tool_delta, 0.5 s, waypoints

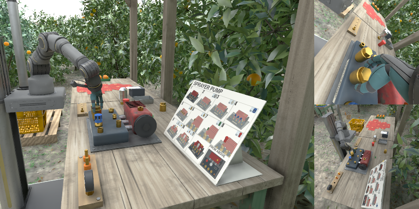R -281 296 953, 0 99 -11, 9 11 99, 53, tips 12 7 104, 20 72 105, 5 71 105. Base. Camera 412, 1 27 96, 100 -3 0

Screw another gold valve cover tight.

R501500500499490397501t500500500i500500500m500500500 B500500500
